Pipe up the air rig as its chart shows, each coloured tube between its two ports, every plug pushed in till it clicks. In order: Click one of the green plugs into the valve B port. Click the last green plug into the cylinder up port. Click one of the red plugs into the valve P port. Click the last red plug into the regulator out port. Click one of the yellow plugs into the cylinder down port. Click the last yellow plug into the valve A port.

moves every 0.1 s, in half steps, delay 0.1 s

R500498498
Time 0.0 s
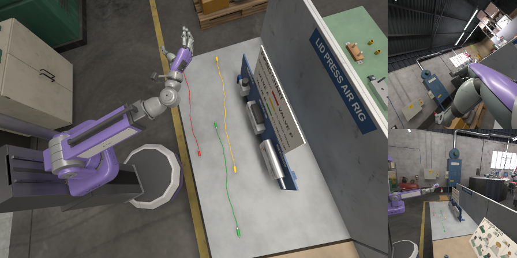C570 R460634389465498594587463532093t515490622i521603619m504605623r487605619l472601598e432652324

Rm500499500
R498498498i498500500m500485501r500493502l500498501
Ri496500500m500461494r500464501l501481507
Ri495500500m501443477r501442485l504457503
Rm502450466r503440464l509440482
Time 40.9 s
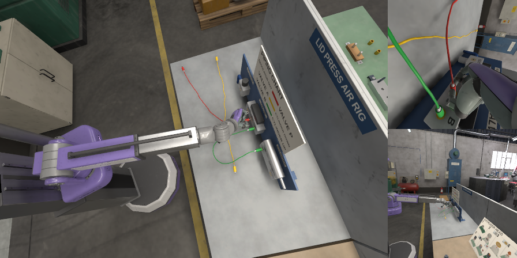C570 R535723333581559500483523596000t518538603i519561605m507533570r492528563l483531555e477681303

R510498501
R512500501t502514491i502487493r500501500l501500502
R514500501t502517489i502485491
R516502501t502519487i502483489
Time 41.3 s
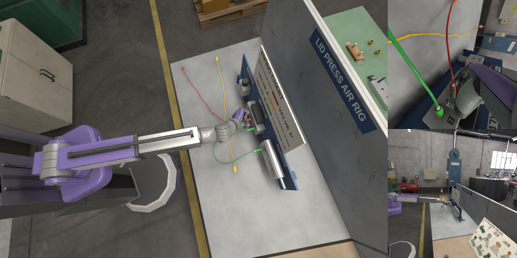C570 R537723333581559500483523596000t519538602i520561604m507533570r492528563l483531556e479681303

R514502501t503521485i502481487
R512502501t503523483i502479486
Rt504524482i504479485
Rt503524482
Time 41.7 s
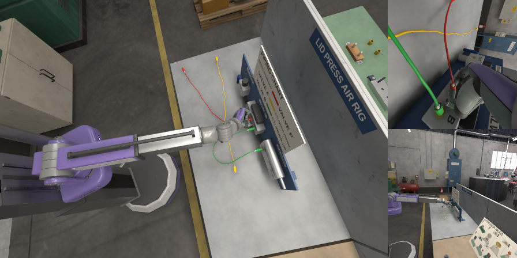C570 R538723334581559500483523596000t519538602i519560604m507533570r492529564l483531556e480682303

hold
hold
hold
R502500498
R496500498t502519487i504484491
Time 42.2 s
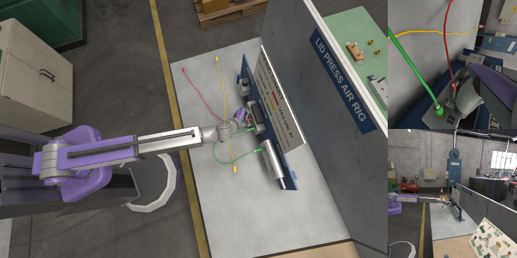C570 R538723334581559500483523596000t519538603i519560603m507533570r492529564l483531556e480682303

Rt501507496i501494497r500500499l501500500
Rt501500500i500501500r500500499l500500499
Rt501499500r499500500l499500500
Rt500499500r499500500l500500501
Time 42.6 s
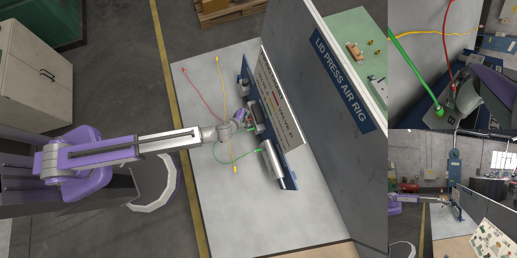C570 R538723334581559500484523596000t519537603i518562604m507533570r492529564l483531556e479681303

R498496498t500499499i500500499r500500501
R496494498t500497499i500502500r501500500l501500500
R488484495t499491500i499506501m500500504r500500503l500500502
R474470492t499492501i499507501m500502509r500501507l500500508
R451456488i499505501m500502509r499501505l500499508
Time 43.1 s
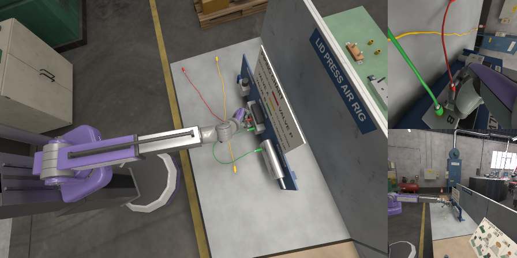C570 R537722333581559500484523596002t519532603i518565604m507533571r492529565l482531557e478680303

R431448483i500501501m499503509r500500503l500501506
R427452483t499500500i500499500m499502507r500501503l500501503
R437462483t499500500m500501506r500501503l500501503
R463478491i500499500m500501504r500501503
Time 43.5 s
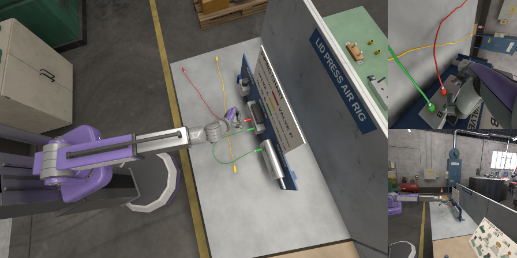C570 R525713330581559500484523596010t518527604i518569605m506535582r492530572l482531565e466673300

Rr499501503l500501502
Rr499501503l500501502
Rm500500501r500501503l500501502
Rl500501502
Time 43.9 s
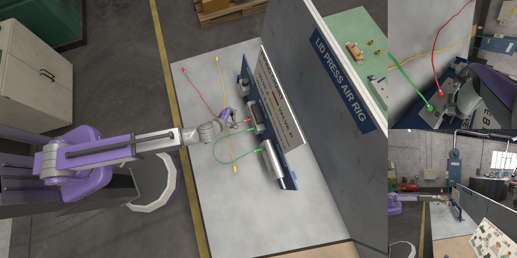C570 R520710330581559500483523596010t517527604i518569605m506536586r491531576l482532567e462670299

R494500506504502504500r500500501l501500503
R482502521507508509500
R469504540511514515500l500500501
R458506555515520521500
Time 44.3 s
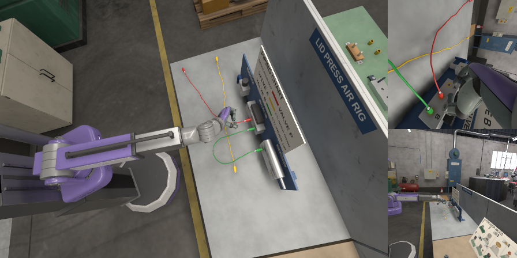C570 R519711331579561500485520597010t517527604i518569605m506536587r491531578l482532570e461671301

R451506565516524525500
R449508569518524525500
R451508567518524525500
R451508567520524526500
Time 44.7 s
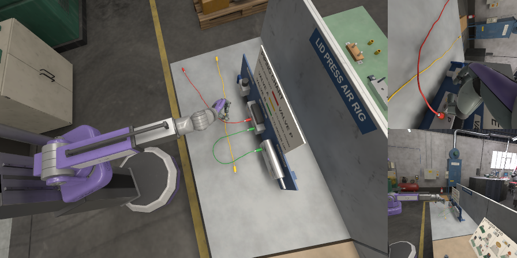C570 R510713344568573495498508600010t517527604i518569605m506536587r491531579l482532570e455670311

R449508567520526526500
R449508567518526525500
R451508567518524525500
R451510567520524526500
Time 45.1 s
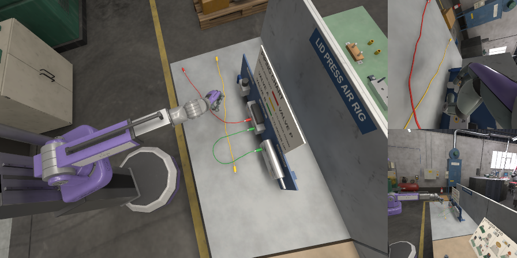C570 R499716357553585495516496599010t517527604i518569605m506536587r491531579l482532570e448671323

R451510565520524526500
R451508565518524525500
R451508565518524525500
R451510563520524526500
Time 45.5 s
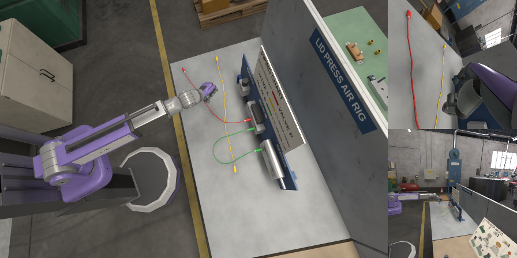C570 R489718372536593499534488593010t517527604i518569605m506536587r491531579l482532570e442672333

R451510563520524526500
R451510565520524526500
R451510565518524525500
R449512565518524527500
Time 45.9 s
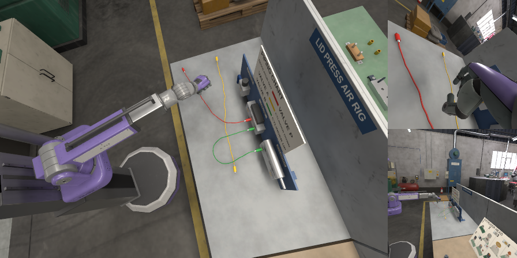C570 R478721385519598507552484584010t517527604i518569605m506536587r491531579l482532570e436674343

R449510563518524527500
R449510563520524526500
R451510563520524526500
R452512561520526526500
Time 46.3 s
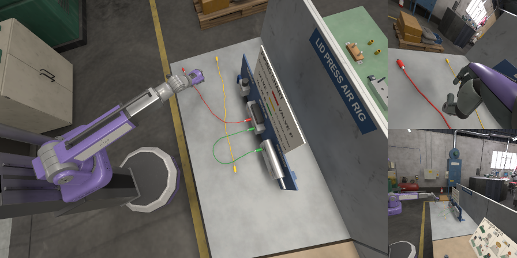C570 R468723399503598517569485571010t517527604i518569605m506536587r491531579l482532570e430676353

R452512561518526525500
R449512563518524525500
R451514563520524526500
R454520561520524526500
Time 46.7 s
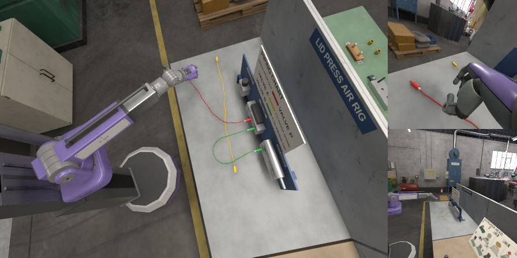C570 R457726413490595531582491556010t517527604i518569605m506536587r491531579l482532570e423680362

R458526553516522523500
R467530542513518519500
R480524525509512513500
hold
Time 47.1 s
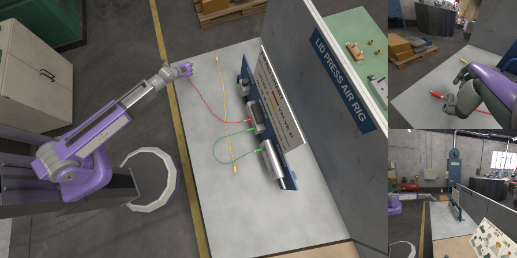C570 R449731425481588543591499542010t517527604i518569605m506536587r491531579l482532570e417685370

hold
hold
hold
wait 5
R498508506
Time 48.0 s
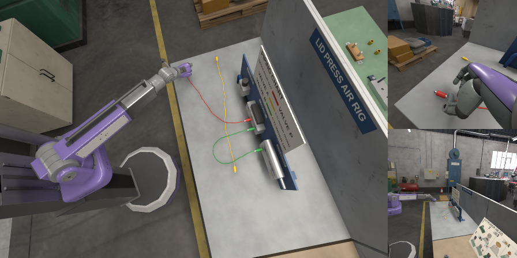C570 R447733426480587546592500540010t517527604i518569605m506536587r491531579l482532570e417687371

R493518514
R488530521
R488534523
R491534517
